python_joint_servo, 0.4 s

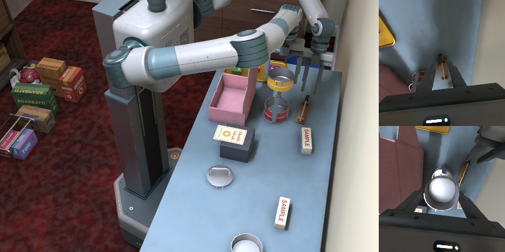R joints 109 -15 -101 86 -71 81 -10, 459 206 202, 3 -10 -99, 96 28 0, 99. L joints 100 67 -117 110 -77 55 -44, 541 344 71, 7 -36 -93, 98 19 0, 40. Torso joints 737. Base. Camera 903 -1087 1325, -39 57 -72, 85 53 -4
right.servo_j([1.908, -0.254, -1.769, 1.509, -1.238, 1.420, -0.167])
right.gripper.move(0.099)
left.servo_j([1.737, 1.175, -2.041, 1.916, -1.352, 0.966, -0.768])
left.gripper.move(0.040)
torso.move(0.737)
base.move(0.000, 0.000, 0.000)

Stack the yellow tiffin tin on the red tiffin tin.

right.servo_j([1.891, -0.254, -1.778, 1.519, -1.258, 1.395, -0.159])
right.gripper.move(0.089)
